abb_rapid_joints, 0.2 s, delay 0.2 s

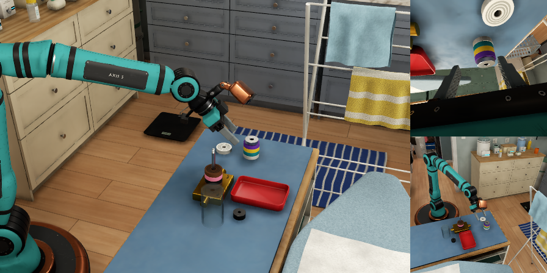R joints -9 1 105 -6 34 9, 798 98 102, 64 4 -77, -6 100 0, 66. Camera 759 -1250 937, -3 85 -53, 100 3 -1
MoveAbsJ [-8.6,1.3,104.7,-5.9,34.1,8.8], vmax, fine, tool0;
g_MoveTo 65.8;

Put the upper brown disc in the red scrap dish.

MoveAbsJ [-3.2,-6.8,108.7,0.3,38.0,-0.6], vmax, fine, tool0;
